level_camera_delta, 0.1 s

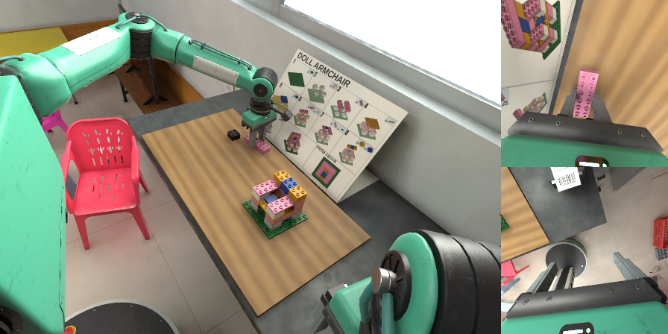R 137 374 72, 0 100 0, 39 0 -92, 110. L 70 610 769, 0 100 1, -72 1 -69, 31. Base. Camera 642, 5 69 72, 100 -8 0

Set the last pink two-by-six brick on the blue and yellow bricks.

R500500500500500500500 L500498500500500500490 B500500500
